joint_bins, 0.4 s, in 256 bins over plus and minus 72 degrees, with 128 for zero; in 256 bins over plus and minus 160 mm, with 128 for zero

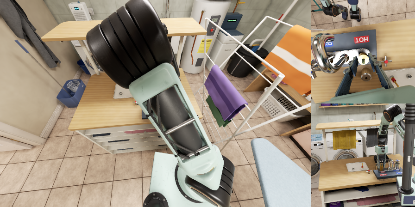R joints -66 36 -44 107 32 50 164, 428 253 88, 0 0 -100, -38 93 0, 39. Torso joints 367. Camera -7 146 645, 60 9 -80, 15 -99 0

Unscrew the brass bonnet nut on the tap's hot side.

128 128 128 128 128 128 128 0 128
